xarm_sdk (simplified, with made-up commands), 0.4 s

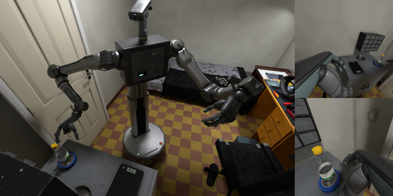R 225 -674 123, 62 -17 -77, -26 -97 0, 108, tips 18 -7 148, 28 119 150, 8 118 149, -12 48 75, -25 46 69. L 651 74 421, -48 -46 -74, -70 72 1, 61, tips 18 -16 148, 28 -95 149, 7 -95 149, -12 -48 79, -25 -46 71. Camera 933 -402 946, -68 33 -65, 44 90 0
right.set_servo_cartesian([224.8, -673.8, 122.9, 179.7, -39.9, -14.9])
right.set_gripper_position(800)
right.move_thumb(17.8, -7.1, 147.9)
right.move_index(28.3, 118.7, 149.5)
right.move_middle(7.7, 117.8, 149.3)
right.move_ring(-11.5, 48.3, 75.1)
right.move_little(-25.4, 46.2, 68.8)
left.set_servo_cartesian([651.5, 74.4, 421.0, 179.6, -42.1, -135.6])
left.set_gripper_position(452)
left.move_thumb(17.6, -16.3, 148.2)
left.move_index(28.0, -94.7, 149.2)
left.move_middle(7.5, -94.9, 148.7)
left.move_ring(-11.5, -47.9, 78.6)
left.move_little(-25.2, -46.0, 71.0)

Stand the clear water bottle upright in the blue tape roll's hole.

right.set_servo_cartesian([203.6, -652.1, 139.4, 179.9, -40.0, -14.9])
right.set_gripper_position(823)
right.move_thumb(18.0, -8.6, 147.9)
right.move_index(28.2, 119.9, 149.6)
right.move_middle(7.6, 119.9, 149.2)
right.move_ring(-11.5, 48.2, 78.4)
right.move_little(-25.5, 46.1, 70.6)
left.set_servo_cartesian([651.1, 74.7, 421.2, 179.6, -42.1, -135.6])
left.move_thumb(18.1, -16.3, 148.3)
left.move_index(28.0, -94.0, 148.7)
left.move_middle(7.4, -95.7, 149.1)
left.move_ring(-11.6, -47.9, 78.7)
left.move_little(-25.2, -46.1, 70.7)
